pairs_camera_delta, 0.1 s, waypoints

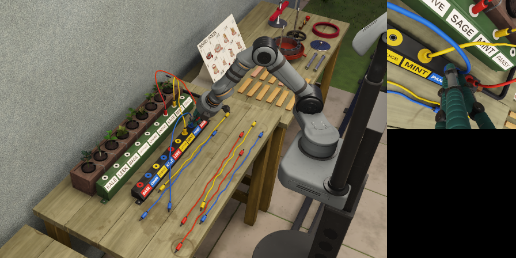R 0 -32 2091, -40 43 81, -65 -76 9, 16. Base. Camera 1417, 3 -75 -66

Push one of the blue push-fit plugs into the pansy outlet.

position x=+2 y=+13 z=+13 rotation rx=-1.2 ry=+1.2 rz=-1.6 grip=-10 | base forward=+0 left=+0 turn_left=+0.0
